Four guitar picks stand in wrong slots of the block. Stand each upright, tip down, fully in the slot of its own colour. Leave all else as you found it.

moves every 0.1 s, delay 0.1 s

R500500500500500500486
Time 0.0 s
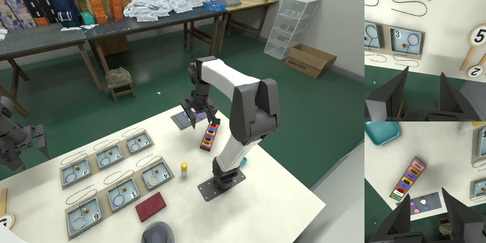C548 R522629365498600500412498453075 L372630321502600501412502452075

R503501502501497500500
R508502504503492499478
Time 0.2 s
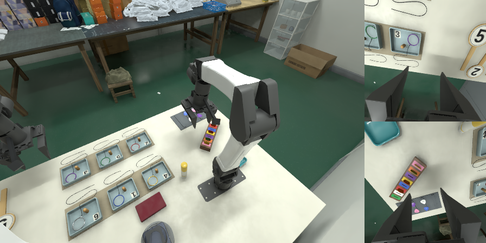C548 R522629365498600500412498453061 L372630321502600501412502452075

R512505505504486498500
R515508505504481498486
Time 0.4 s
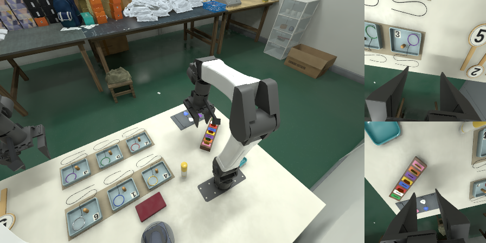C548 R523629366498600500413498451046 L372630321502600501412502452075

R518511505504478498500
R518513506504475498486
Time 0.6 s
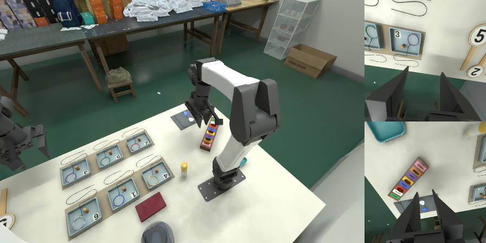C548 R524630365499600499417499445032 L372630321502600501412502452075

R517515506504473497500
R514516505504471497500
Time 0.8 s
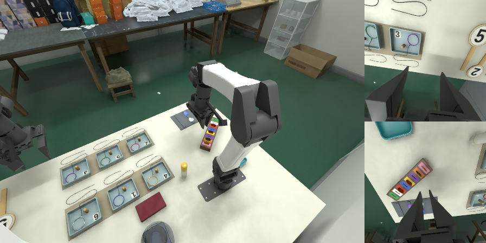C548 R527632365500600499423499436018 L372630321502600501412502452075

R512517505504471497500
R510517505504471497500
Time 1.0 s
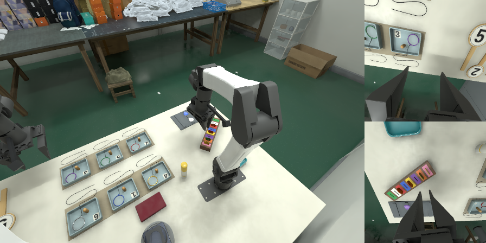C548 R528635365501600498431499428018 L372630321502600501412502452075

R508517506504472497500
R507517506504473498500
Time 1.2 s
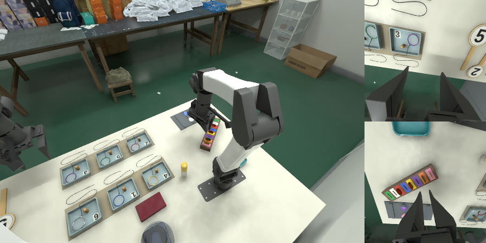C548 R530638364502600498440500420018 L372630321502600501412502452075

R505516506504475498500
R505514506504478498500
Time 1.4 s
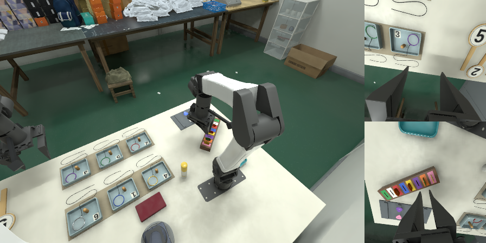C548 R531640364503600497449499414018 L372630321502600501412502452075

R503512505504481498500
R503510504503485498500
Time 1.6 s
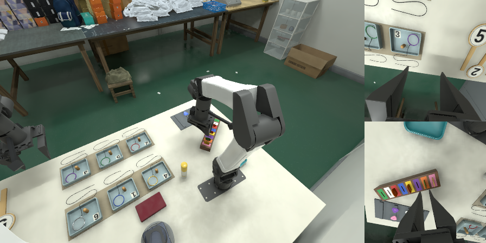C548 R531642364504600497458499409018 L372630321502600501412502452075

R503509503503491498500
R505508502501496498500
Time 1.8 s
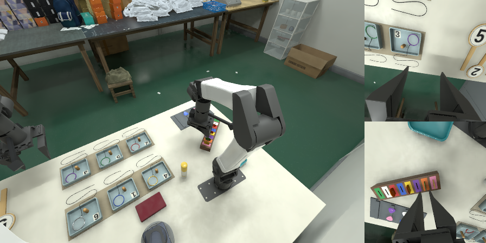C548 R532644363505600497463499407018 L372630321502600501412502452075

R505507502
hold
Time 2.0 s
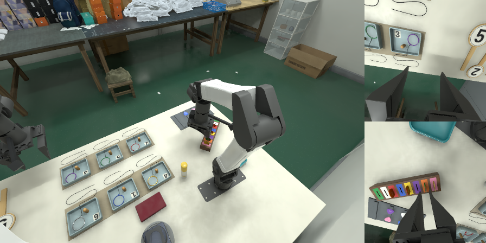C548 R532645363505600497464499407018 L372630321502600501412502452075

hold
hold
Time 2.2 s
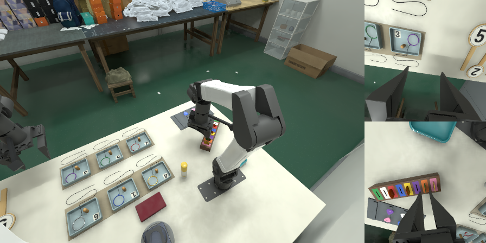C548 R532645363506600497464499407018 L372630321502600501412502452075

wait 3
R501510503501502499500
R499517503500503499500
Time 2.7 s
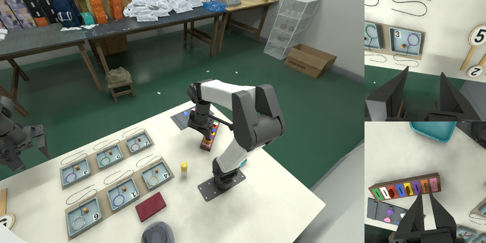C548 R532645363505600497464499407018 L372630321502600501412502452075

R499522502499504499500
R500525501
